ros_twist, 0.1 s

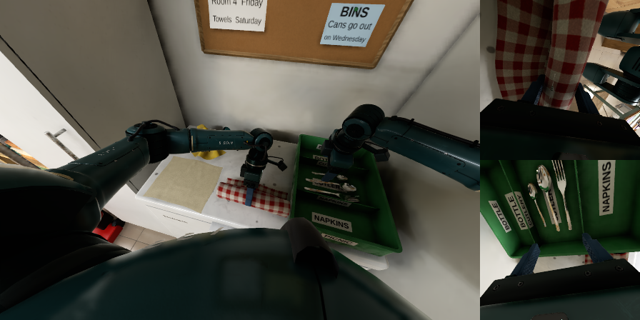R 518 -141 157, 21 -1 -98, -98 -2 -21, 83. L 387 78 56, -45 -2 -89, -89 -3 45, 57. Base. Camera 104 24 581, 62 20 -75, 31 -95 0

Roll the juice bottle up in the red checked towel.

right_twist: {linear: {x: 0.000, y: 0.000, z: 0.000}, angular: {x: 0.00, y: 0.00, z: 0.00}}
right_gripper: {position: 0.083}
left_twist: {linear: {x: -0.007, y: 0.000, z: 0.002}, angular: {x: 0.00, y: 0.09, z: 0.00}}
left_gripper: {position: 0.048}
cmd_vel: {linear: {x: 0.000, y: 0.000}, angular: {z: 0.00}}
